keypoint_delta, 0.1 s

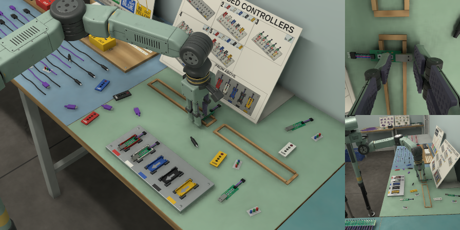R 79 974 1020, 8 99 9, -73 12 -67, 33. Base. Camera 1006, 0 69 72, 100 0 0

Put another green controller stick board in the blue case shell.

R500504500500500500500500500 B500500500
